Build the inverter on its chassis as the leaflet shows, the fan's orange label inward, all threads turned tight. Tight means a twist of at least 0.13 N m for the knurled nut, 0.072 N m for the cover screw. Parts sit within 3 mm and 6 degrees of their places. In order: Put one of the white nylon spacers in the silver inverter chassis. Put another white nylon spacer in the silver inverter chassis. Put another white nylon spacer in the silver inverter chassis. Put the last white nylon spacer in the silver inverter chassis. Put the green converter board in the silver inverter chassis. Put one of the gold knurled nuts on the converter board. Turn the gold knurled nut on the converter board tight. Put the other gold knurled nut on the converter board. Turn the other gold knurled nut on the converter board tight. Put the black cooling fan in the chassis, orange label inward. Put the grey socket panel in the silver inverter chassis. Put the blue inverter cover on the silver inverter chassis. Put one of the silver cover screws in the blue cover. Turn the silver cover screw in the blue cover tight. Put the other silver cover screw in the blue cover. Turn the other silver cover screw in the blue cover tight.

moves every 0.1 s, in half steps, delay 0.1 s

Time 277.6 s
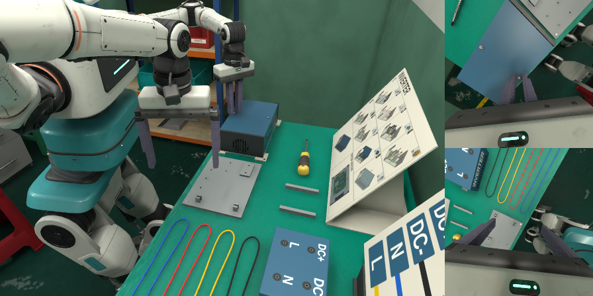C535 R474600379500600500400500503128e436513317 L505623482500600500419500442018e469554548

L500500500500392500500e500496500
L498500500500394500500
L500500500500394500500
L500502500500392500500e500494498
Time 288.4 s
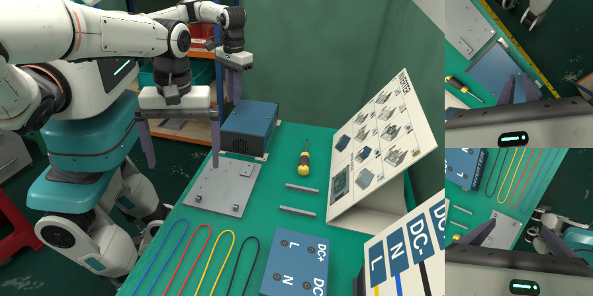C535 R474600379500600500400500503128e436514317 L505611481500600500435500576031e469551548

L488450484500464500500
L489460482500464500513e506472487
L487466482500464502500
L489470482500464502510
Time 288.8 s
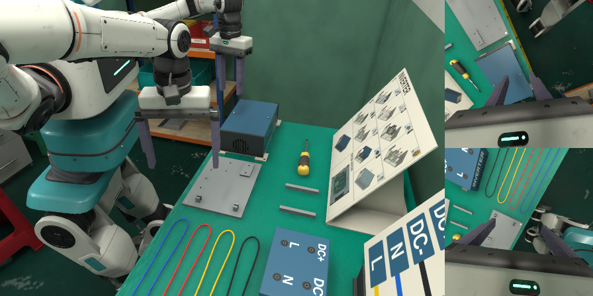C535 R474600379500600500400500503128e436514317 L502600477500600500417500556056e471545545

L490474484500468500500
L490478486500472500504
L491484490500480500500
L497490493500488500500
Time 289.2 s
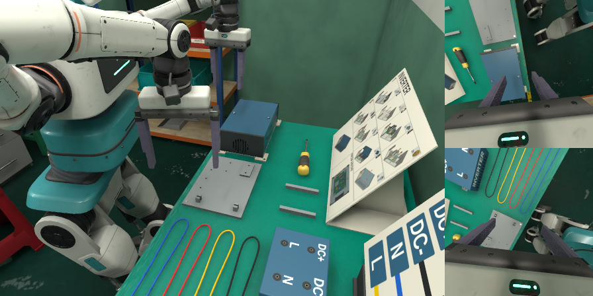C535 R474600379500600500400500503128e436514317 L500595474500600500407500535070e472541543

hold
L500498500
L500500500500500500500
L500500500
